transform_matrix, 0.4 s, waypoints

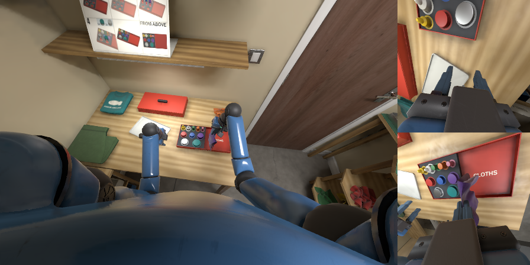R 512 -25 173, 0 31 -95, 0 -95 -31, 3. L 454 286 101, 26 0 -97, -97 0 -26, 51. Base. Camera 97 9 866, 50 7 -86, 14 -99 0
right matrix: 1.000 0.005 0.000 0.512 0.004 -0.951 0.311 -0.025 0.002 -0.311 -0.951 0.173; gripper: 0.003
left matrix: 0.001 -0.965 0.261 0.454 -1.000 -0.001 0.003 0.286 -0.003 -0.261 -0.965 0.101; gripper: 0.051
base: 0.000 0.000 0.000

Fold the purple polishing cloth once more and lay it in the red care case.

right matrix: 1.000 0.005 0.000 0.512 0.004 -0.951 0.309 -0.025 0.002 -0.309 -0.951 0.174; gripper: 0.000
left matrix: 0.002 -0.966 0.260 0.454 -1.000 -0.001 0.003 0.287 -0.003 -0.260 -0.966 0.101
base: 0.006 0.000 0.000
